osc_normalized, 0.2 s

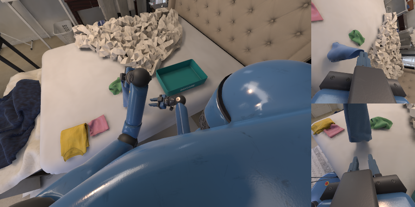R 442 -173 120, 57 66 -49, 78 -62 7, 31. L 530 -57 357, 74 22 -64, 65 -50 58, 1. Base. Camera 88 -30 809, 42 -21 -88, -45 -89 0

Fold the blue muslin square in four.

[-0.012, -0.004, 0.007, -0.074, 0.002, 0.030, 0.34, 0.006, 0.028, -0.059, -0.017, -0.005, 0.013, 1.00, 0.000, 0.000, 0.000]
